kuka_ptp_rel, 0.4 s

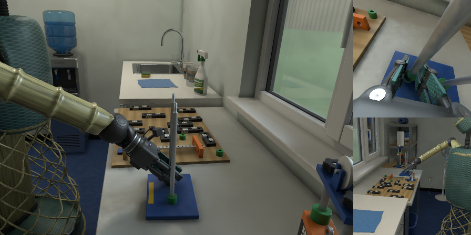R joints 118 49 39 103 48 21 69, 893 -299 48, 71 24 -66, 33 -95 0, 25. Torso joints 620. Base. Camera 1065 -972 494, -23 91 -35, 97 26 4

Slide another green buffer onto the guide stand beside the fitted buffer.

PTP_REL {A1 -0.03, A2 0.03, A3 0.10, A4 0.06, A5 -0.02, A6 0.05, A7 0.08}
GRIP(42.8)
